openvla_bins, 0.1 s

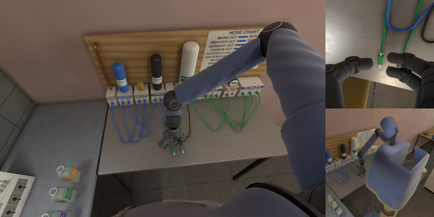R 56 221 892, 2 66 75, 94 -27 21, 25, tips 0 -24 159, 15 23 160, -15 24 159. Base. Head -9 51. Camera 889, 0 -63 -78

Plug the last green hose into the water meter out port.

127 133 134 128 129 129 42 128 128 128 128 128 128 128 128 128 128 128 128 128 128
